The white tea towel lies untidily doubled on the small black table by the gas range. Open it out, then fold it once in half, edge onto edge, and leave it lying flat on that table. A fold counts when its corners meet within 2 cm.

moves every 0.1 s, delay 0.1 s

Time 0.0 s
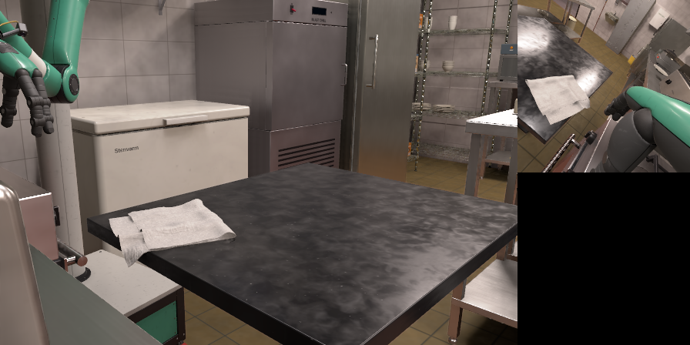C515 R383535478500600500581500441119t521486652i530630654m506630655

hold
R504503500500498500500t500506501i500494501m500494500
R511507500500494500500t500511501i500489501m500488500
R518511500500491500500t500511501i500488501m500488500
R522514499499489500500t500512500i500489500m500488500
R524515499499487500500t500512500i500489500m500488500
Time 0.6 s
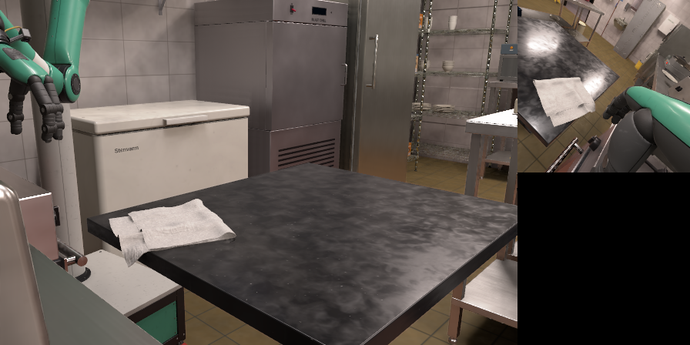C515 R390540478500600500588500452097t521499653i530616655m506617654

R524515499500487500500t500512500i500490500m500488500
R524515500500488500500t500513500i500490500m500488500
R524516500499488499500t500511500i500489500m500488500
R524516500499487499500t500510500i500489500m500488500
R524515499499487500500t500509500i500489500m500488500
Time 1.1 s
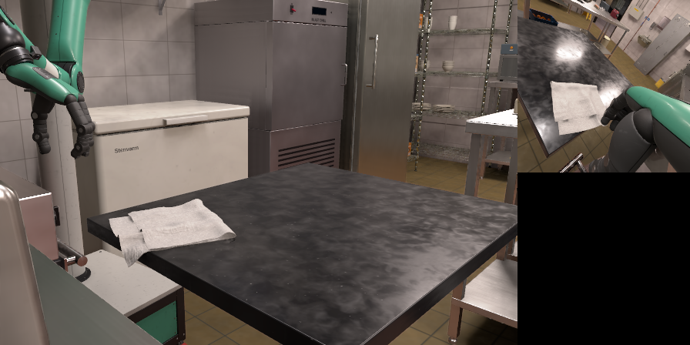C515 R402548477500600499596500472064t521516653i530600655m506600655

R524515499499487500500t500509500i500488500m500488500
R524515500500488500500t500509500i500487500m500488500
R524515500500488499500t500509500i500494500m500495500
R524515499499487499500t500505500i500497500
R523515499499487500500t501507498i500492498m500496499
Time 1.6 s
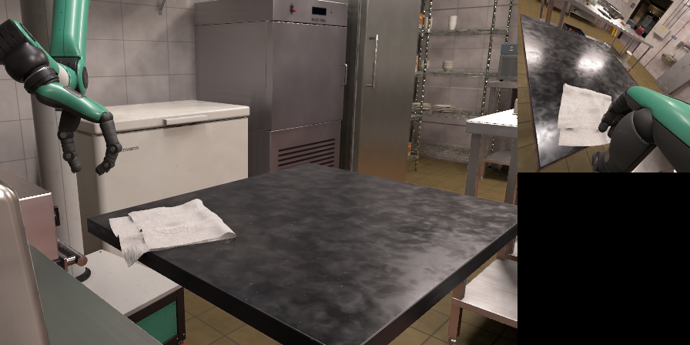C515 R417557476500600498600500500035t521530653i530585655m506585655

R524515499499488500500t500501500i500497500m500497500
R524516500499488500500t500501500i500498500m500499500
R524515500500488500500t500512498i500493498m500497499
R524515499499488499500t500501500i500501500m499500500
R524516499499487499500t500503500i500498500m500498500
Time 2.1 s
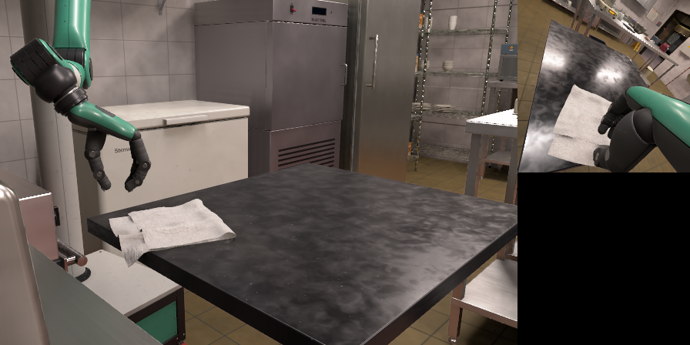C515 R429565476501600498598500521022t522537652i530577653m506581654

R522517500500488500500t499496501i500505501m500501500
R520518499499491500500
R518521500499492500500m500501500
R516523499500494500500
R511521499500497500500
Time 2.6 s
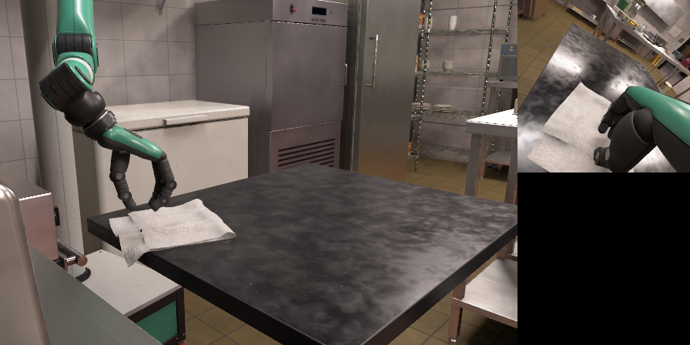C515 R441577475501600497592500540027t521535653i530582654m506582654

R506518500499499499500
R503512500
R501505500
R500501500500500500500
hold
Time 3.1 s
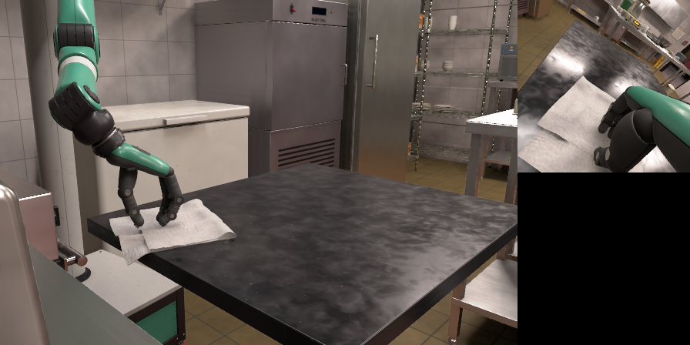C515 R443584475502600497591500542027t521535653i530582654m506582654

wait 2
R501500500
R503501499
R504502498
R502503498
R501504499
